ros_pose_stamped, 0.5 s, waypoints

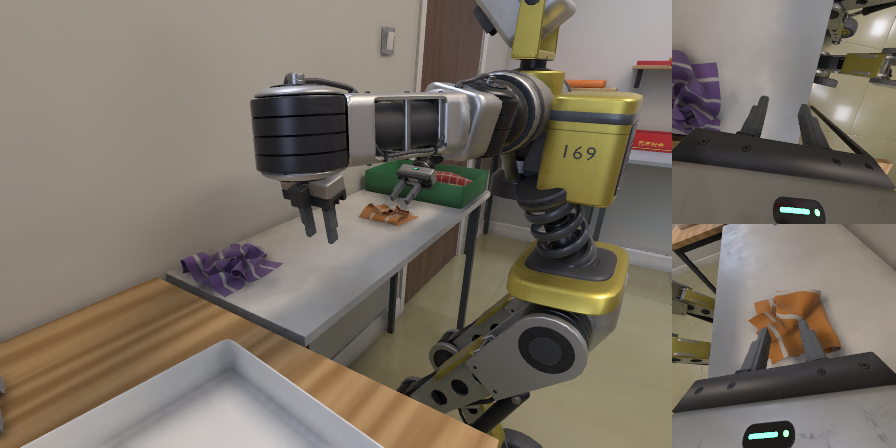R 409 -252 51, 5 85 -52, 100 -6 0, 40. L 306 250 123, -1 -24 -97, -100 1 1, 42. Base. Camera -150 805 413, 57 -75 -35, -79 -61 1
right_pose: {position: {x: 0.4090, y: -0.2520, z: 0.0510}, orientation: {x: -0.634, y: -0.598, z: -0.357, w: 0.337}}
right_gripper: {position: 0.0399}
left_pose: {position: {x: 0.3056, y: 0.2497, z: 0.1233}, orientation: {x: 0.700, y: -0.704, z: 0.083, w: 0.088}}
left_gripper: {position: 0.0424}
base: {forward: 0.0000, left: 0.0000, turn_left: 0.000}

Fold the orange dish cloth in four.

right_pose: {position: {x: 0.4111, y: -0.2623, z: 0.0779}, orientation: {x: -0.668, y: -0.632, z: -0.284, w: 0.270}}
right_gripper: {position: 0.0429}
